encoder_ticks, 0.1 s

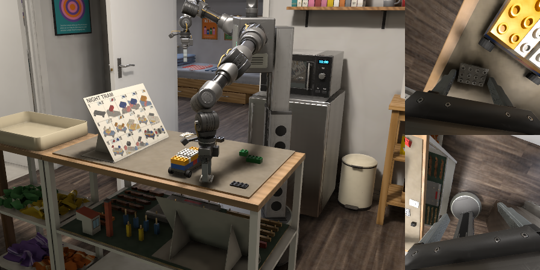R joints 118 35 -99 132 -80 22 -172, 404 -215 351, 0 0 -100, 0 -100 0, 110. L joints 60 71 -106 37 -52 27 -124, 315 798 32, 0 0 -100, -20 -98 0, 73. Torso joints 822. Base. Camera 376 2264 637, -3 -96 -29, -100 3 0
3393,2445,923,3554,1140,2299,88,110,2731,2856,837,2472,1460,2356,638,73,822,0,0,2048

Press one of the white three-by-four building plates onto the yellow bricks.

3393,2445,923,3554,1140,2299,88,110,2738,2851,808,2471,1480,2370,656,73,822,0,0,2048
